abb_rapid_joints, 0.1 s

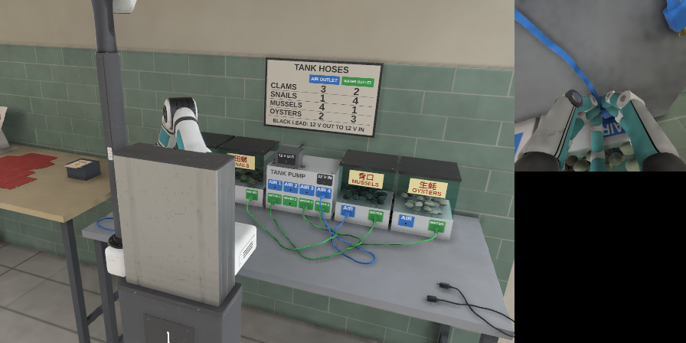R joints -43 54 73 -31 37 49, 655 445 44, 45 -1 -89, 86 28 43, 11, tips 0 -11 144, 11 -4 144, 13 9 146, -12 7 145, -7 -4 142. Torso joints 619. Base. Camera -838 -468 751, 88 32 -34, 35 -94 2
MoveAbsJ [-42.7,53.9,73.1,-30.8,37.0,48.9], vmax, fine, tool0;
g_MoveTo 10.9;
Set_thumb [0.0,-11.2,144.4];
Set_index [10.9,-3.5,144.2];
Set_middle [12.6,9.1,146.3];
Set_ring [-11.9,6.7,144.9];
Set_little [-6.7,-3.7,141.6];
Set_torso [619.3];
Set_base [0.0,0.0,0.0];

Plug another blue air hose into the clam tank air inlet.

MoveAbsJ [-42.2,54.7,71.2,-30.3,37.4,47.8], vmax, fine, tool0;
g_MoveTo 0.0;
Set_thumb [0.0,-0.4,137.9];
Set_index [-6.3,2.0,132.7];
Set_middle [-4.7,-6.4,132.2];
Set_ring [4.3,-6.1,131.4];
Set_little [4.7,1.3,134.0];
Set_base [-0.1,0.0,0.0];
